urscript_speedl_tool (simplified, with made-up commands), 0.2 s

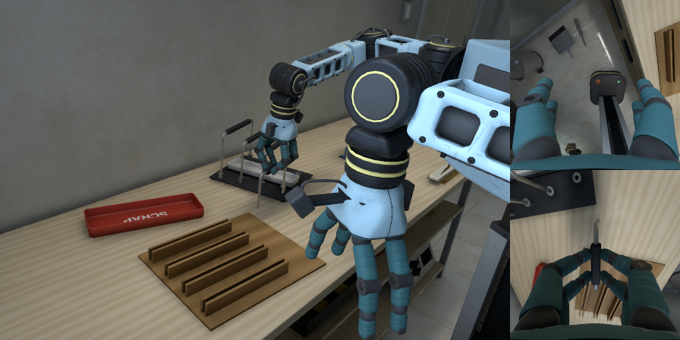R 81 437 971, -5 100 3, 80 6 -60, 7, tips 18 -10 130, 19 13 130, -19 13 130, -19 -11 130. L 133 311 386, 0 100 0, -31 0 95, 112, tips 19 66 131, 19 -66 131, -19 -66 131, -19 66 131. Base. Camera 585, 3 42 91, 100 -8 0

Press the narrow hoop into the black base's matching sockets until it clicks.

right: speedl(in_tool([0.218, -0.054, 0.005, 0.00, -0.01, -0.17]), a=5)
right: rq_move(255)
right: set_thumb([0.000, 0.000, 0.000])
right: set_index([0.000, 0.000, 0.000])
right: set_middle([0.000, 0.000, 0.000])
right: set_ring([0.000, 0.000, 0.000])
left: speedl(in_tool([0.000, 0.000, 0.000, 0.00, 0.00, 0.00]), a=5)
left: rq_move(0)
left: set_thumb([0.000, 0.000, 0.000])
left: set_index([0.000, 0.000, 0.000])
left: set_middle([0.000, 0.000, 0.000])
left: set_ring([0.000, 0.000, 0.000])
set_base([0.000, 0.000, 0.00])
